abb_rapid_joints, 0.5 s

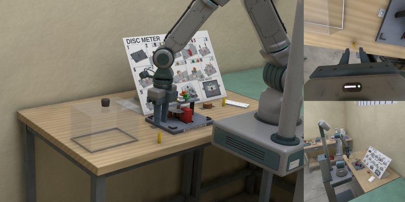R joints -75 27 -21 122 16 34 28, 286 352 84, 0 -1 -100, 25 -97 1, 30. Torso joints 556. Base. Camera -815 1323 631, 73 -61 -31, -63 -77 5
MoveAbsJ [-75.0,27.2,-20.8,121.7,16.2,34.1,28.2], vmax, fine, tool0;
g_MoveTo 30.2;
Set_torso [555.9];
Set_base [0.0,0.0,0.0];

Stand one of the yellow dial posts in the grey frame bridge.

MoveAbsJ [-73.8,29.3,-19.3,122.2,17.8,31.2,27.0], vmax, fine, tool0;
